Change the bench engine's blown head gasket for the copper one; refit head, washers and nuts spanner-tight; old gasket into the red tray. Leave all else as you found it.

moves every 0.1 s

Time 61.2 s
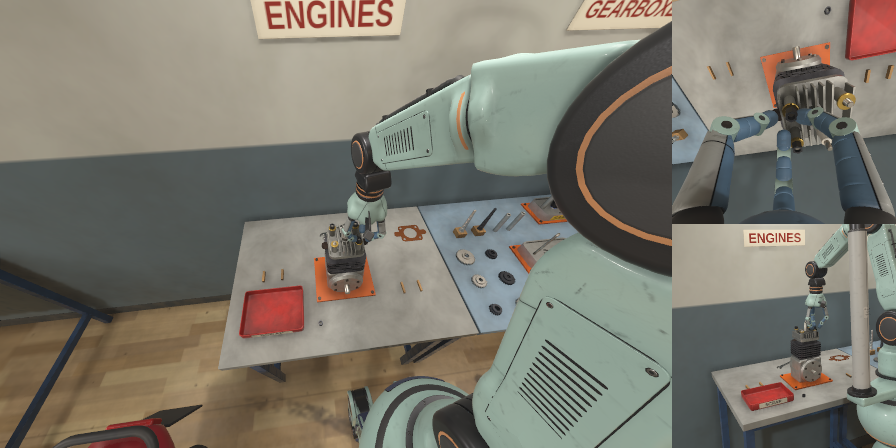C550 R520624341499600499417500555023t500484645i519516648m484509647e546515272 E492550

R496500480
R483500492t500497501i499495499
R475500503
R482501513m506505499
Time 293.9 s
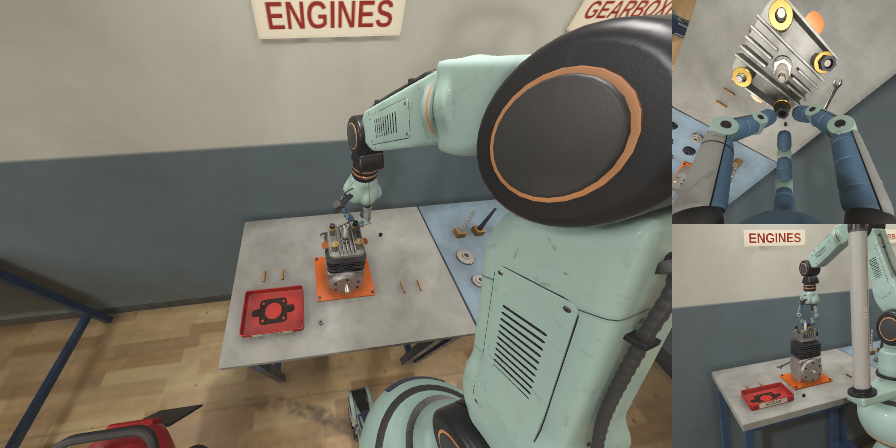C550 R516623357499600499470501595024t500480647i518509647m483510647e542521284 E492550

R478500496
R479500487t500504499i500499500
R494500482t500510497
R512500481t500505499
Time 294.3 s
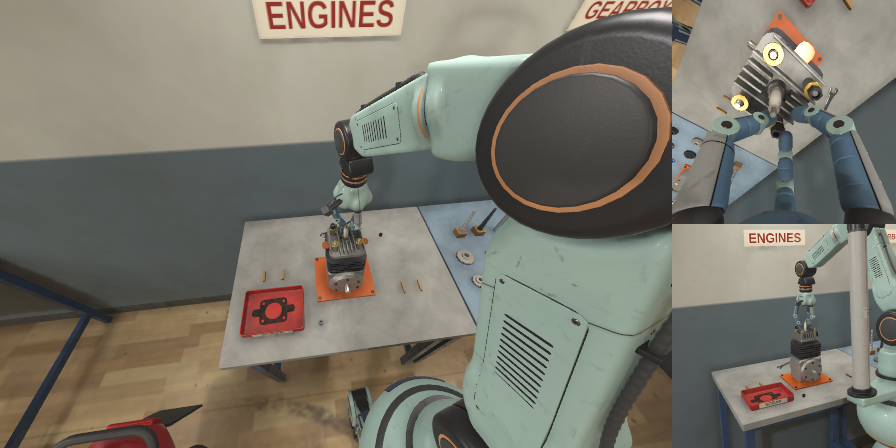C550 R512623352500600500470500595023t500483646i518508647m483515647e541520282 E492550

R521500489t500501500m500497500
R520500499t500497501
R513500514
R504500524m501498499
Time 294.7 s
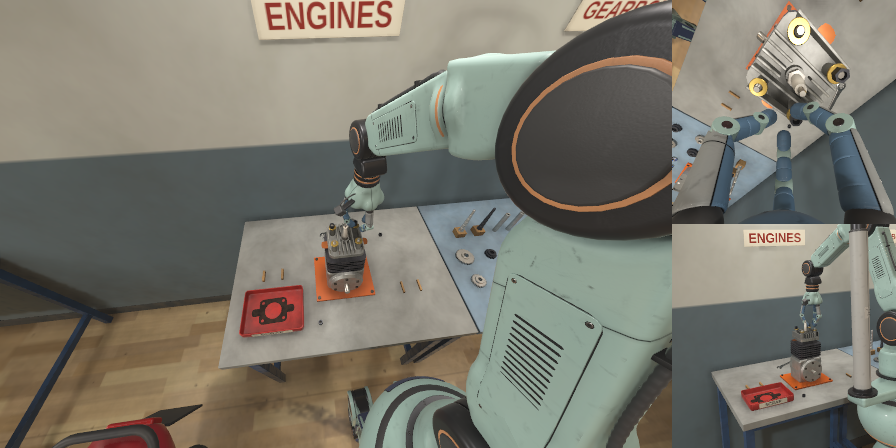C550 R518623354499600499470501595025t500482647i524502647m483509647e543519281 E492550

R493501520
R483501510i494504499
R479500496
R479500487t500504498
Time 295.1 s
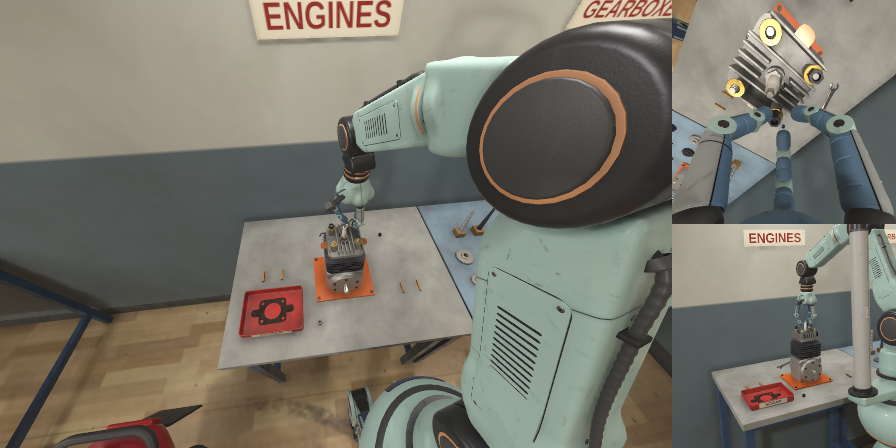C550 R512623356499600499470501595024t500478648i519507647m484509647e540521285 E492550

R494500482
R512500481
R521500488
R520500498
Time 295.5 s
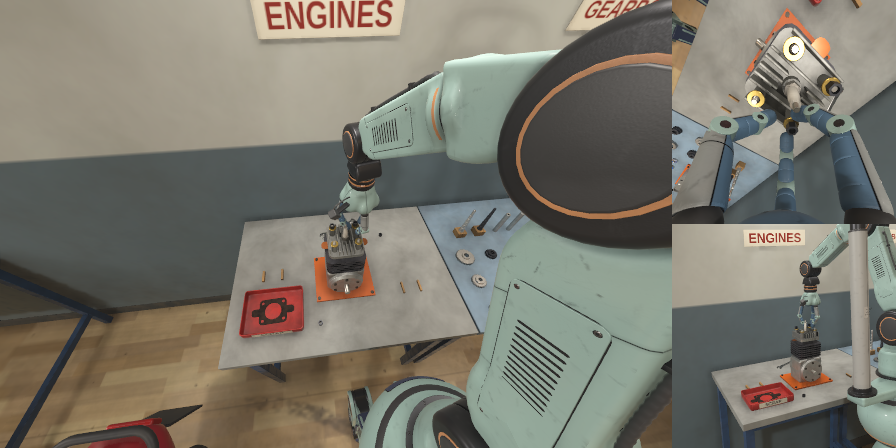C550 R516623350499600499470500595024t500481646i519506647m482512647e542518279 E492550

R513500514m502496499
R505501525m501501500
R493501520i497503500
R483500509
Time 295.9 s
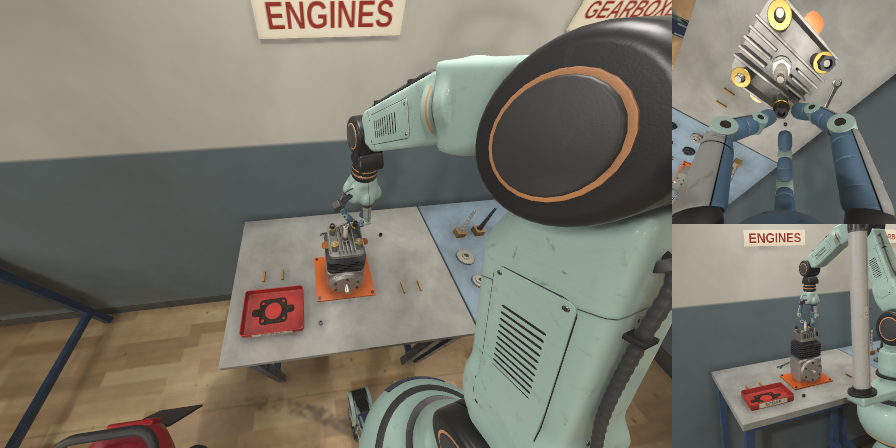C550 R516623357499600499470501595025t500480646i521507647m484511647e542521284 E492550

R479500495
R479500487t500505499i499500500
R494500483t500506498
R511501481
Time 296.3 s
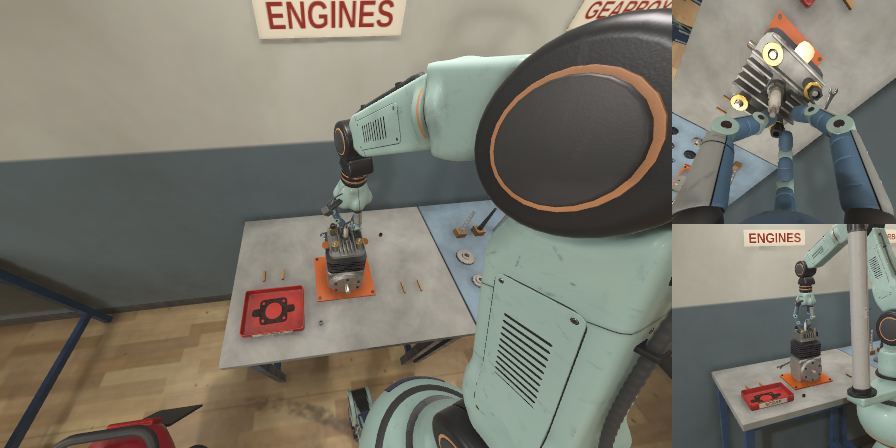C550 R512623352500600500470500595024t500482646i519507647m484515647e541520282 E492550

R521500488m500499500
R520500499m500492499
R513500514
R505501523
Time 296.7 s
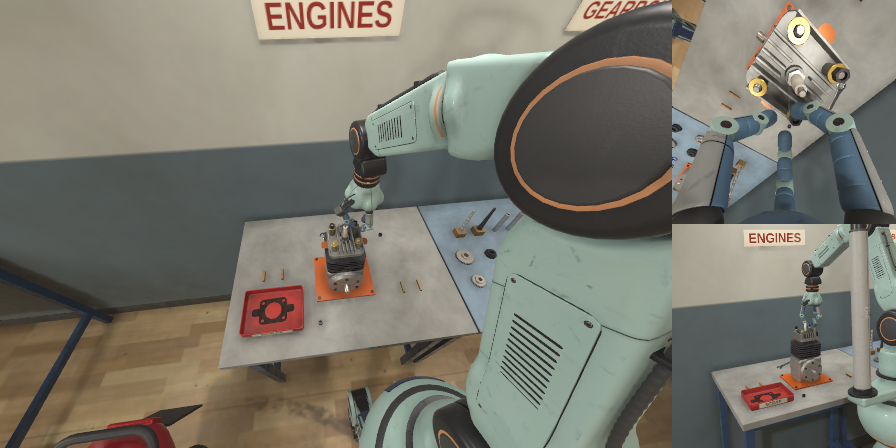C550 R518623354499600499470501595025t500482646i524501647m484511647e543519282 E492550

R495501512i497504500
R488500497i494505500
R490499492
hold
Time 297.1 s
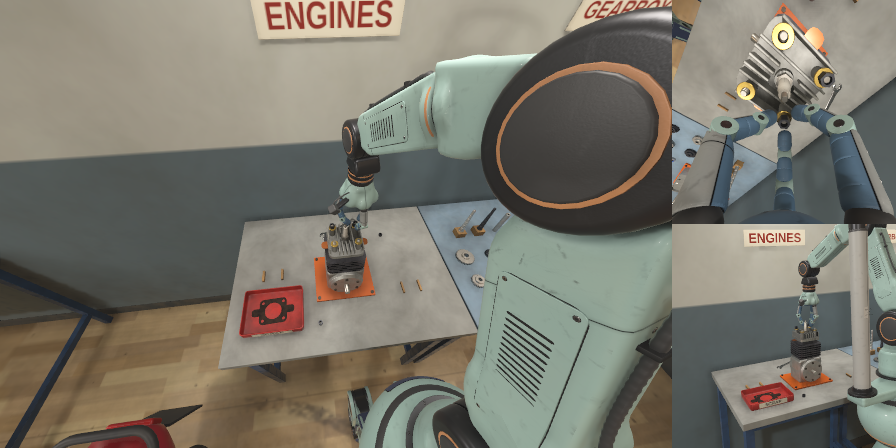C550 R515623354499600499470501595023t500482646i520507647m484510647e542520282 E492550

hold
hold
R498501508
R495502514
